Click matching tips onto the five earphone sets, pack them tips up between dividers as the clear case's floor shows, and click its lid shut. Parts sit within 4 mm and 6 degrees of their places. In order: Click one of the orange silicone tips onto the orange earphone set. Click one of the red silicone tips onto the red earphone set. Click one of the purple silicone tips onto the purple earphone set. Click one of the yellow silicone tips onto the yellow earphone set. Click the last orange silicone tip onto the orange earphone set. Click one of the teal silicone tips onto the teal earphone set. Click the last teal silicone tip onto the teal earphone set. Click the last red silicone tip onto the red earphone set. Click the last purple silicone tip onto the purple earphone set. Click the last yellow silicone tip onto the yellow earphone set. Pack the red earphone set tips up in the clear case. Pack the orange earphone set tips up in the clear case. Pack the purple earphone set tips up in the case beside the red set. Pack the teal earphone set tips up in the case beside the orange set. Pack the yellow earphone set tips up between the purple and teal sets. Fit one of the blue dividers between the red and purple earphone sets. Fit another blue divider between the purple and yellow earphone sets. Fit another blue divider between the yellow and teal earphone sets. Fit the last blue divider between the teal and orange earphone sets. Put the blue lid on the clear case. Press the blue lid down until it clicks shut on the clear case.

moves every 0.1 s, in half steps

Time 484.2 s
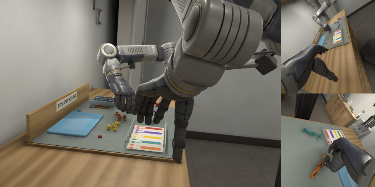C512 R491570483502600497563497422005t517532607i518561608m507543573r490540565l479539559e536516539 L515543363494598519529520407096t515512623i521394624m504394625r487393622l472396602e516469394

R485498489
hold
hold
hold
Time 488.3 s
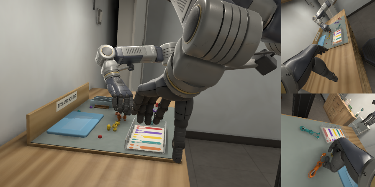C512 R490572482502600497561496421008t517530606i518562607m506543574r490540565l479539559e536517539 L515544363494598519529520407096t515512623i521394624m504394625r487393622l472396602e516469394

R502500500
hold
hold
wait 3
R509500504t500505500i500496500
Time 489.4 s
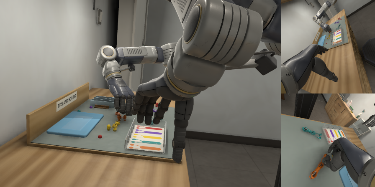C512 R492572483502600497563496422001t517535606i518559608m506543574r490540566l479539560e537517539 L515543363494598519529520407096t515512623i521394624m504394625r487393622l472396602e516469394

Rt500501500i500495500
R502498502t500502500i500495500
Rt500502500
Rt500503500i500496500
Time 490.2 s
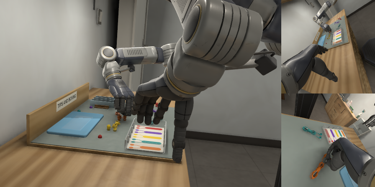C512 R492573483502600497563496422000t517540607i519552608m506543574r490540566l479539560e537518539 L515543363494598519529520407096t515512623i521394624m504394625r487393622l472396602e516469394

R502516500t501502498m500500497r500500497l500500497
R502520500t502508495i502491495l501500497
R500516502t503514492i503486491m500500497r500500497
Rt503518490i503484490m500500497r500500497l501501497
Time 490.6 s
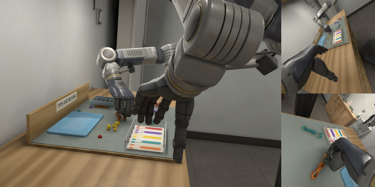C512 R491574483502600497563496422000t517540605i520550606m507543571r490540563l479539557e537518539 L515543363494598519529520407096t515512623i521394624m504394625r487393622l472396602e516469394

Rm500500497
Rm500500497r500500497
Rt503517490l500500498
R502504502t502511494i502491494m499500500r499500500l501500500
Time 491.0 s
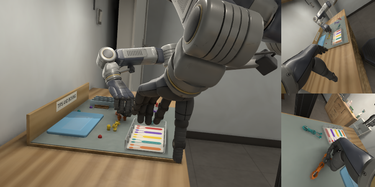C512 R491574483502600497563496422000t517540605i520551606m507543567r491540560l479540554e537518539 L515544363494598519529520407096t515512623i521394624m504394625r487393622l472396602e516469394

R502494502t501499500i500503499m500499503r499500503l501499502
R502492502t500492501i498512501m500498504r500500504l500498503
R502490502t500490503i498512502m500499504l500500505
Rt500492502r500500502
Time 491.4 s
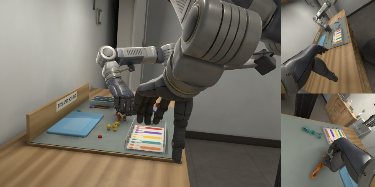C512 R491573483502600497563496422004t517533607i518561608m506542572r490540564l479539558e537518539 L515544363494598519529520407096t515512623i521394624m504394625r487393622l472396602e516469394

Rt500496500m500501502r500500502l500500502
Ri500501500r500500502l500500501
hold
R502496502m500501501
R502478502e497484505
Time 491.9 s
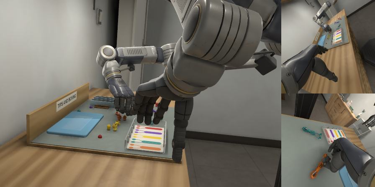C512 R491572483502600497563496422007t518531606i518563608m506543573r490540566l479539560e537518539 L515544363494598519529520407096t515512623i521394624m504394625r487393622l472396602e516469394

R502462502
R502460500
R502468500
R502482502
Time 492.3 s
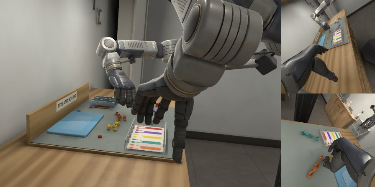C512 R491564483502600497563496422007t518531606i518563608m506543574r490540566l479539560e536514541 L515543363494598519529520407096t515512623i521394624m504394625r487393622l472396602e516469394

R502492502
hold
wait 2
Rt500497505i499503505m500500505
Rt500486514i498517515m499505523
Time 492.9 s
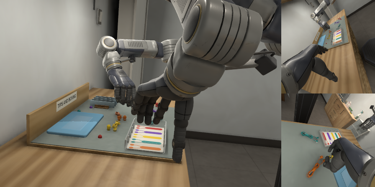C512 R491564483502600497563496422008t518530607i518564609m506543575r490540566l479539560e536514541 L515543363494598519529520407096t515512623i521394624m504394625r487393622l472396602e516469394

Rt501471518i502532517m498527544
Rt501464512i505533510m498554544
Rt499472504i505522502m498554527
Rt497485498i505508499m503532507
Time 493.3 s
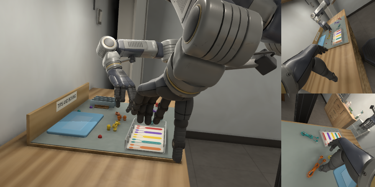C512 R491564483502600497563496422087t518494625i521601625m504590626r490540566l479539560e536514541 L515543363494598519529520407096t515512623i521394624m504394625r487393622l472396602e516469394

Rt497494498i503505499m502517500
hold
hold
R487498507502510500500
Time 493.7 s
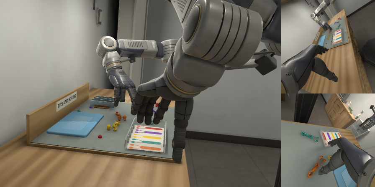C512 R491564483502600497563496422096t515488623i524606624m506606626r490540566l479539560e536514541 L515543363494598519529520407096t515512623i521394624m504394625r487393622l472396602e516469394

R469498515502522500500
R453496521504538499500
R448496524506552499500e499488506
R455498520508558498500
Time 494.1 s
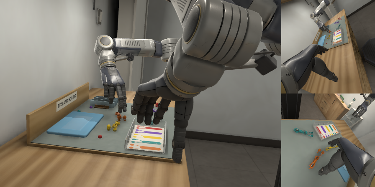C512 R482563487503600500539499408096t515488623i524606624m506606626r490540566l479539560e536512541 L515544363494598519529520407096t515512623i521394624m504394625r487393622l472396602e516469394

R471498515508560500500
R478498511508560500500
R478498511508560500500e521498530
R477498509509560502500e519492529
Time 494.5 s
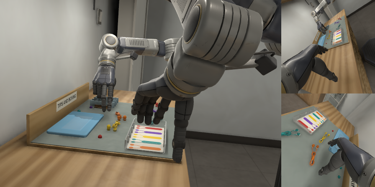C512 R475563490505600505494505400096t515488623i524606624m506606626r490540566l479539560e540512548 L515544363494598519529520407096t515512623i521394624m504394625r487393622l472396602e516469394

R477498509509560502500e518492525
R477498509509560502500e515486521
R478500511509560504500
R472502512509558504500
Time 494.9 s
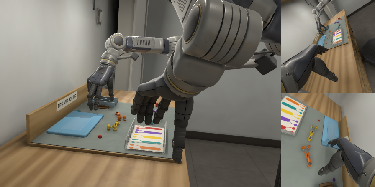C512 R470563493506599510450511414096t515488623i524606624m506606626r490540566l479539560e543509553 L515543363494598519529520407096t515512623i521394624m504394625r487393622l472396602e516469394

R466504514507556505500
R459508517507548505500
R457514520505538503500e482486482
R465512516505528503500e483492481
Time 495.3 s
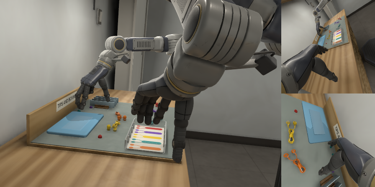C512 R461566496507599512423513438096t515488623i524606624m506606626r490540566l479539560e541506551 L515543363494598519529520407096t515512623i521394624m504394625r487393622l472396602e516469394

R476506512503518503500e489498486
R491502504500508502500
hold
R502498502
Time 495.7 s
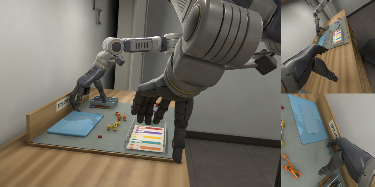C512 R457567498507599513418513445096t515488623i524606624m506606626r490540566l479539560e540505549 L515543363494598519529520407096t515512623i521394624m504394625r487393622l472396602e516469394

hold
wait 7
R497512497
R492524492
R497522495
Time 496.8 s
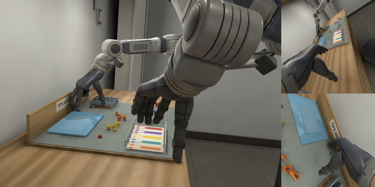C512 R456569497507599513418513445096t515488623i524606624m506606626r490540566l479539560e539507548 L515543363494598519529520407096t515512623i521394624m504394625r487393622l472396602e516469394

R504516501
R512508510
R517502513
R522498518
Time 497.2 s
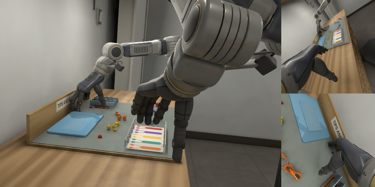C512 R458572498507599513418513445096t515488623i524606624m506607625r490540566l479539560e540508549 L515543363494598519529520407096t515512623i521394624m504394625r487393622l472396602e516469394

R525498521m501499500
R528498523
R528500523e517494523
R528500523e519494522
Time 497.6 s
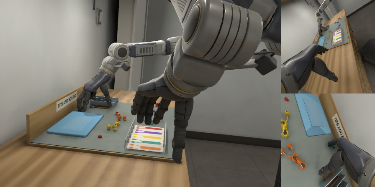C512 R463572503507599513418513445096t515488623i524606624m507606625r490540566l479539560e545508555 L515544363494598519529520407096t515512623i521394624m504394625r487393622l472396602e516469394

R528498523
R526498523
R526498523
R527498521
